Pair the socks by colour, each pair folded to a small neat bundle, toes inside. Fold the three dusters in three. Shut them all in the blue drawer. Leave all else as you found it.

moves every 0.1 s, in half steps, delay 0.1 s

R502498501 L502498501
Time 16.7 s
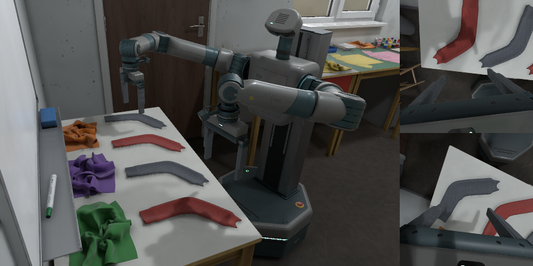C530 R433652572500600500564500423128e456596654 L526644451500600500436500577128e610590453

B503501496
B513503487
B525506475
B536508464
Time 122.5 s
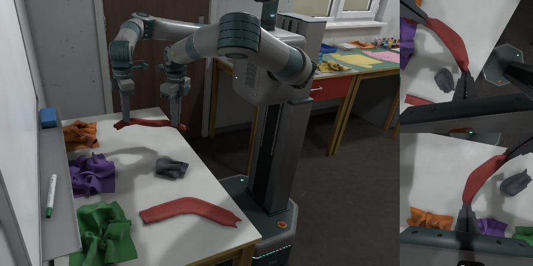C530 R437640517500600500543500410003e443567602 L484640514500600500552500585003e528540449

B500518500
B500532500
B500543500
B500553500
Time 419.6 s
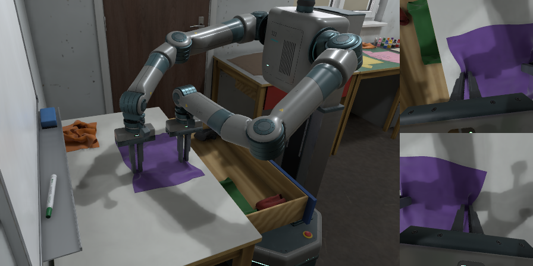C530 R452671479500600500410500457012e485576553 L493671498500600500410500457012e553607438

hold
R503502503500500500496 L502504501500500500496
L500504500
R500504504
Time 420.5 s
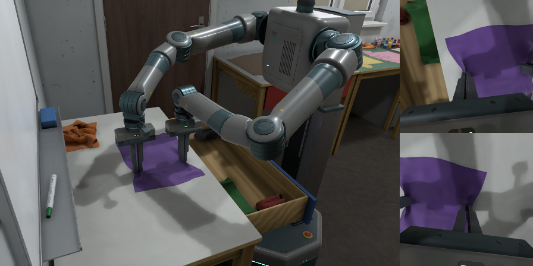C530 R453671479501600500410501457008e484576553 L493671498499600500410499457002e553607438

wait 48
R501500503 L504500502
R501496503 L504496502
R501490503 L502490501
R502484505 L502482501
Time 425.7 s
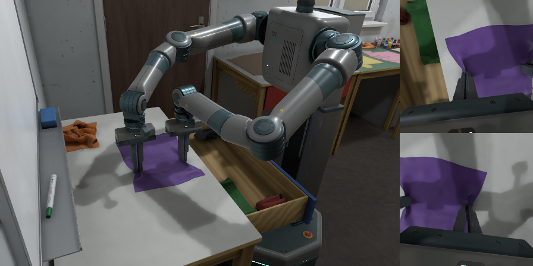C530 R453671479501600500410501457007e484575554 L493671498499600500410499457002e553607438

R502478505499500502495 L501478503
R503476503 L501476503
R503478503499500502494 L501480503
R499482502 L503484503
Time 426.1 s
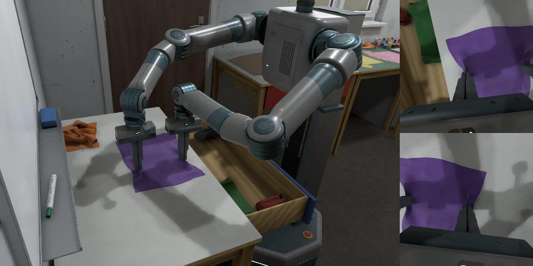C530 R453668480500600500410500457002e483573555 L493668498499600500410499457002e552605437

R499488502
hold
R499494502
hold
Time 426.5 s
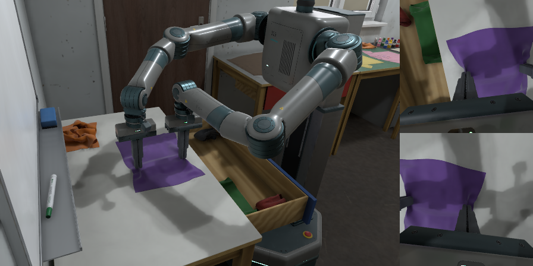C530 R453667480500600500410500457002e483572555 L493667498499600500410499457002e552605437

hold
hold
R498482504 L502482505
R498464504 L501464507
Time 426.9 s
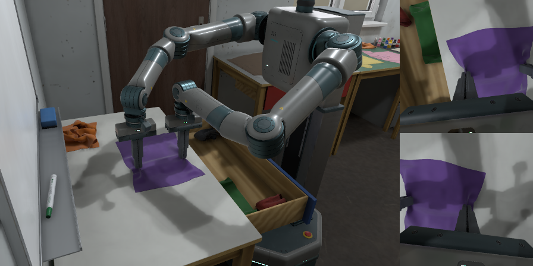C530 R453666480500600500410500457002e482571555 L493666498499600500410499457002e552605437

R498442505 L500442509e482468501
R497426507 L500428509
R498416510 L499418508
R498414510 L500416509
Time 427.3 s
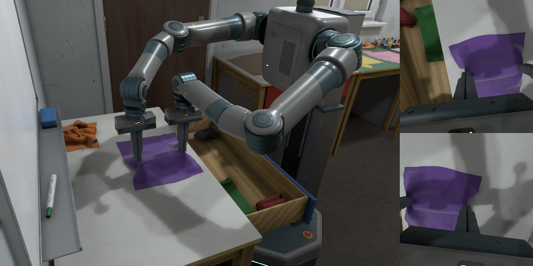C530 R453657480500600500410500457002e481565558 L492657499499600500410499457002e550599437

R498414514500504500500 L501416507499504497500
R496416520500508500500 L502418505499508497500
R495418531500514500500e488444527 L503420503499516497500
R492416538500522500500 L503420503500522500500e484434493
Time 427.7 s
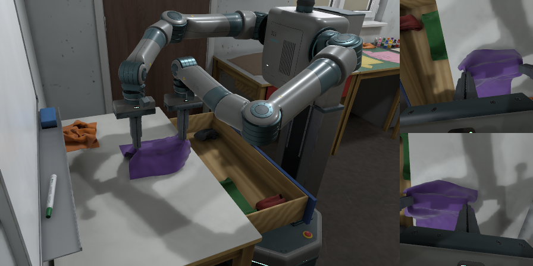C530 R452644483500600500408500460002e478556562 L492644499500600500408500460002e547592437

R490416548500528500500 L505420504500530500500e487418485
R491418555500534500500 L505420502500534500500e488402484
R491422560500538500500 L507424503500538500500e491404485
R493426560499540497500 L505428502501540498500e493422490
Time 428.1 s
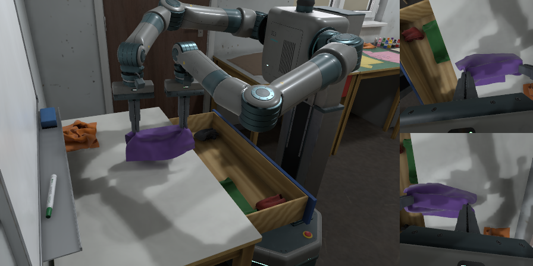C530 R451632491499600500403499476002e475545571 L492631500499600500403499477002e545578434

R494434558499540497500 L505436504501540498500e492438499
R496442557500540500500 L505444504501538498500e494442499
R500452555500538500500 L507452505500536500500e496442500
R503456554500536500500 L507458503500536500500e499448497
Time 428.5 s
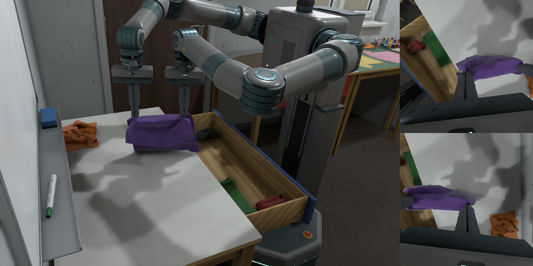C530 R450622499500600500400500497002e474538580 L493622500500600500400500498002e544568434

R507460553500536500500 L509462504500536500500
R509464554500536500500 L507466503500536500500
R513466556500536500500 L509466504500534500500
R516466557500538500500 L509468504498534499500
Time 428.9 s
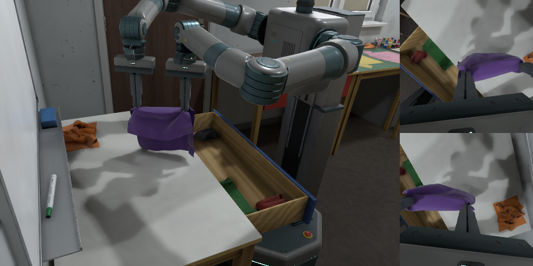C530 R451617507500600499401500516002e473532589 L493617500499600500402499518002e544562433

R521468557502538501500 L508470506498536499500
R524470559502538501500 L510472507499536497500
R527472558502536501500 L510474507501536498500e499474502
R529474559500536500500 L510476507500536500500e502456501
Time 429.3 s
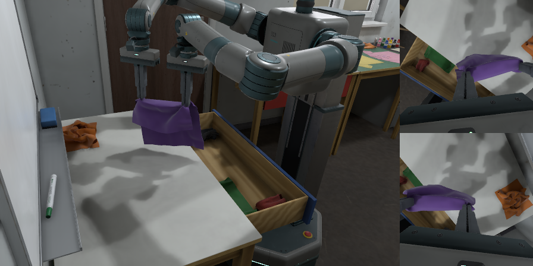C530 R454612516500600500407500536002e473527598 L495612501500600500407500536002e544560434

R531476558500536500500 L510478507500536500500
R533480558500536500500 L512480507500534500500
R536482557501534498500 L512482507500534500500
R537484554501534498500 L514484508500532500500
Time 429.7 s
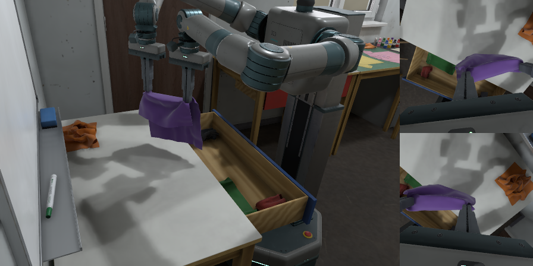C530 R459609525500600499415500553002e474522607 L496609503499600500415499553002e544554434

R540488553501532498500 L514488508500532500500
R543490552502532501500e511474540 L515492511498530499500
R547496551502530501500e512474538 L517496512498530499500
R552498551502530501500 L521500516498530499500
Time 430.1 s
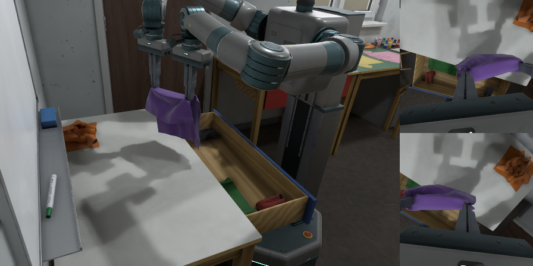C530 R466608533500600500425500567002e475517615 L498608504499600500426499567002e544554434

R557502554500530500500 L527502518500530500500
R563504556500530500500 L533506523501530498500
R570506559501530498500 L536506527501528498500
R574506559503530499500 L541508531500528500500
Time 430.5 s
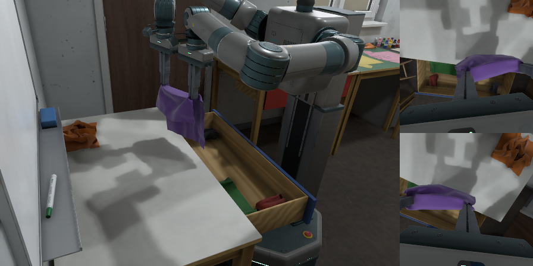C530 R475609541500600499437501578002e477514623 L502609508500600500438499578002e543555435

R575508557503528499500e515480535 L543508532498526499500
R574510555502528501500 L543510532498526499500
R568510550502524501500 L540508529498524499500
R560508546502522501500 L536508527500520500500
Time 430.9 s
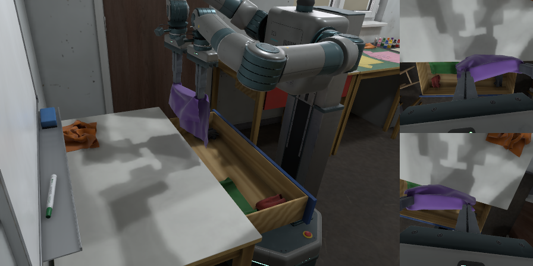C530 R486610550499600499449500586002e480511629 L508611513500600500449500586002e542556436

R551506538501518498500 L530506522500518500500
R542504529501514498500 L523506517501514498500
R526502520 L517502510
hold
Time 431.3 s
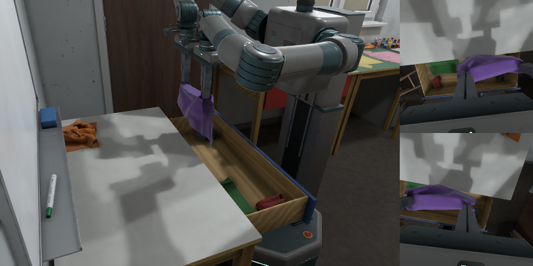C530 R493611555500600499456501590002e481510632 L512612516500600500457500590002e541557437

L506500501
hold
hold
hold
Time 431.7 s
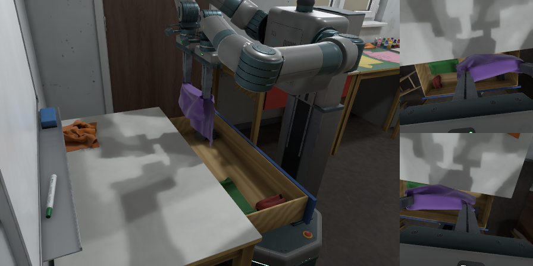C530 R493612555500600499457501590002e481510633 L512612516500600501457500590002e541557437

hold
hold
hold
hold
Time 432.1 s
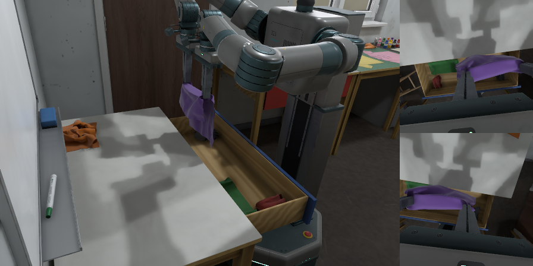C530 R493612555500600499457501590002e481510633 L512612516500600500457500590002e541557437

hold
hold
hold
hold
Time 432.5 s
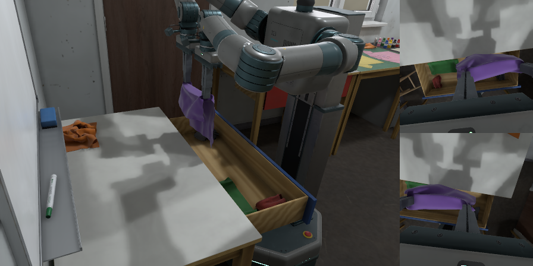C530 R493612555500600499457501590002e481510633 L512612516500600500457500590002e541557437

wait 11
R500498500 L502498496
R499498497 L500498496 B499499500
R498498495 L499498493 B497498500
R496498494 L496498489 B496498500
R495498491 L495498487 B495497500
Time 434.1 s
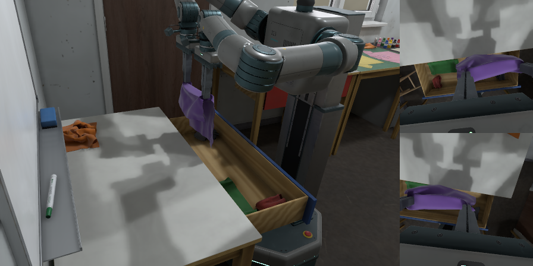C530 R493612556501600499457501590002e482510633 L512612516500600501457500590002e542557438

R490498487 L492498483 B493496500
R488500484 L489498480 B492496500
R487498481 L487498479 B491496500
R484498477 L485498474 B490495500
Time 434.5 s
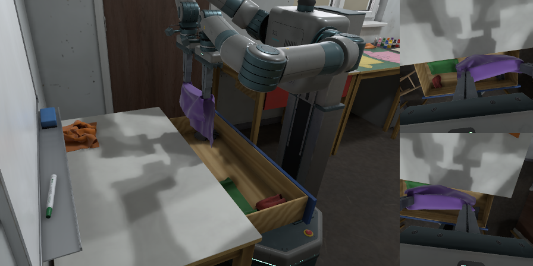C530 R494612556501600499457501590002e483510634 L512612517500600501457500590002e545557440

R483498475e496498470 L484498471 B489494500
R481498474e496502465 L481498470 B489494500
R480498471 L479498469 B488493500
R477498468 L478498466 B487493500
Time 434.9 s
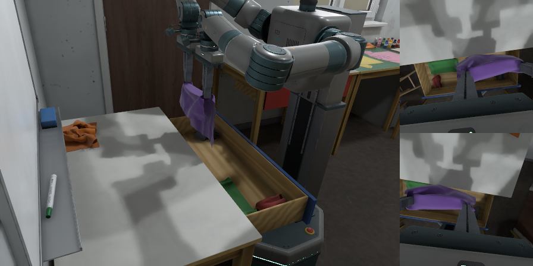C530 R494612556501600500457501590002e486510634 L513612517500600501457500590002e550557442

R475498467 L479498464 B486492500
R475498467 L477498463 B486492500
R476498465 L476498461 B485492501
R474498465 L474498460 B485492501
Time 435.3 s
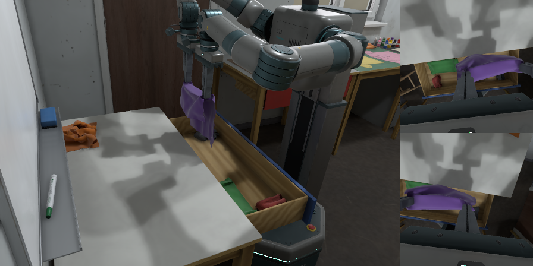C530 R494611556501600500457501590002e489511635 L513612517500600501457500591002e556558445

R475500463 L476498461 B485492500
R474498464 L476498461 B485492500
R472500464 L474498460 B485492500
R474498464 L474498460 B485492500
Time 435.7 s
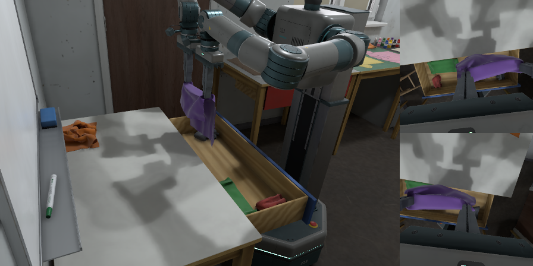C530 R494612556501600500457501590002e492513636 L513612517500600501457500590002e562558449

R474498464 L475498463 B486492500
R475498467 L475498463 B486492500
R475498467 L477498463 B487493500
R476498470 L479498464 B487493500
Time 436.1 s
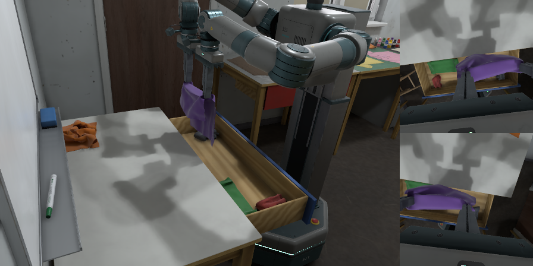C530 R494612556501600500456501590002e495514636 L513612517500600501457500590002e567559454

R479498469e499506462 L480498467 B488493500
R480500471 L481498468e503492497 B489494501
R480498476 L482498472e503492497 B490495500
R482500477 L484496473e503492497 B490495500
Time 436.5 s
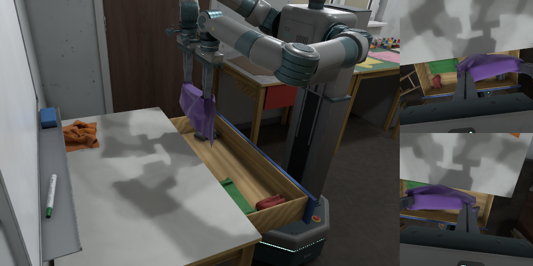C530 R494611555501600500456501590002e498515636 L513612517500600500457500590002e572558457

R485498480 L485498476e503498497 B491495500
R488498484 L487498479e500500500 B493496500
R489498486 L490498483e500502500 B494497500
R490498489 L491498485e500502500 B495498500
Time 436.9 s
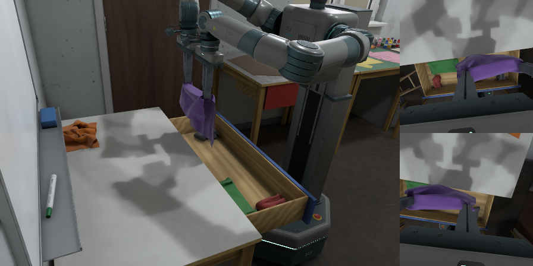C530 R494611555500600499456501590002e500516636 L513612516500600500457500590002e574557460

R493498490 L495498487e500502500 B497498500
Le500502500
B499499500
hold
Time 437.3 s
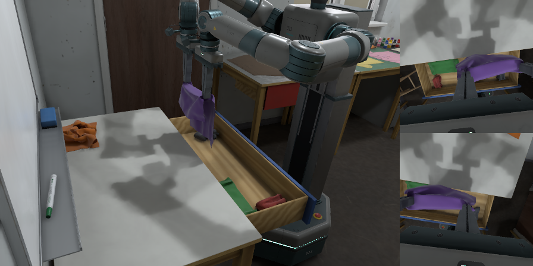C530 R493611555500600499456501590002e501516636 L512612516500600501457500590002e575557460

hold
R501498503 L503498499
hold
hold
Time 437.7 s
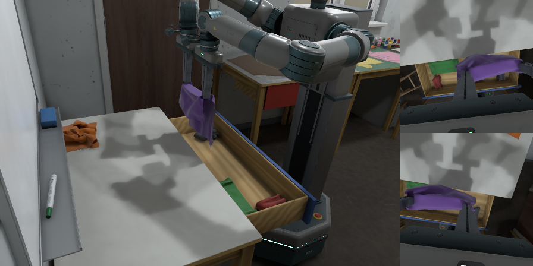C530 R494611555500600499456501590002e501516636 L512612516500600500457500590002e575557460

R502498501500500500500 L502498501500500500500
R504500502 L503500503
R500512504499500502500 L500512504499500502500
R497530507498500504500 L498530505498500504500
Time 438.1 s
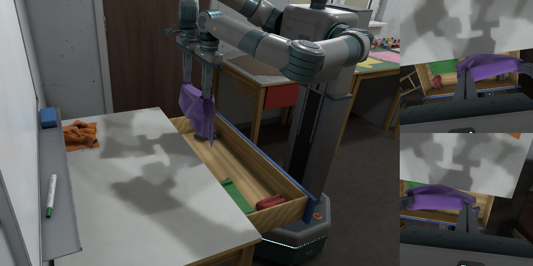C530 R494612555500600499456501590002e501517636 L512612516500600501457499590002e575558460

R494554508499502508500 L495552506497500507500
R493570510498502510500 L492568508494500508500
R493578510497502512500 L494576508493500510500
R496578509495502511500 L497580507492500512500
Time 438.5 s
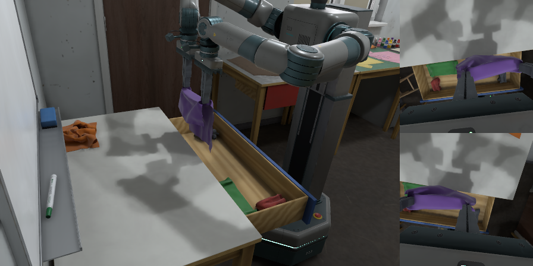C530 R492620556497600498457500590002e499520636 L511620517497600499457500590002e575563460

R499576508494500513500 L499576506494500513500
R502572505494500513500 L503572503494500513500
R505568504494500513500 L504566502494500513500
R507564503494500513500e485544495 L506564501494500515500
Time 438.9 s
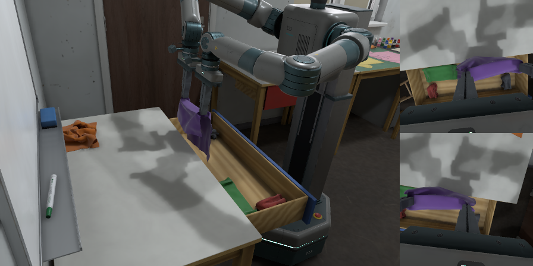C530 R492632557490599495457500590002e497525634 L510632518490599496457500590002e576570460

R507558503494500515500e484548497 L506558501494500515500e511532494
R509552504494500515500e481554504 L508554501494500515500e510528491
R512544508494500515500e483554510 L513544506494500515500
R517536510494502515500e485548509 L520536509494500515500
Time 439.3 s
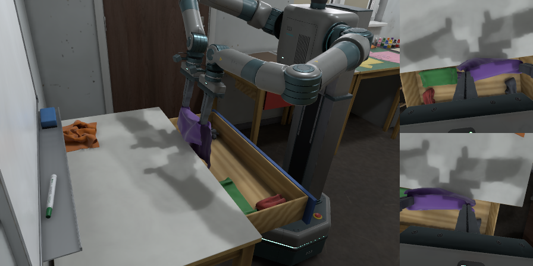C530 R493642557483598492457500590002e495532635 L511642518483598492457500590002e578575459

R527528514494502515500e490536502 L527528512494500515500
R535524515494502515500e494522499 L537524516494500515500
R543522521494500515500e496520494 L544522519492500514500
R549522524494500515500e496518494 L549520522492500514500
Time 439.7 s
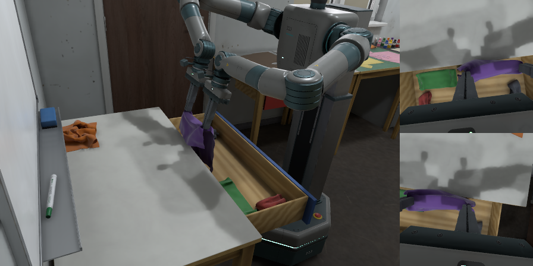C530 R497647559476596488457500590002e494536636 L515647520475596489457499590002e580579458

R552520525494500515500 L551520523492500514500
R552522525494500515500 L553522524494500515500
R552524525494500515500 L555524524494500515500
R554528526493500516500 L555526524494500515500
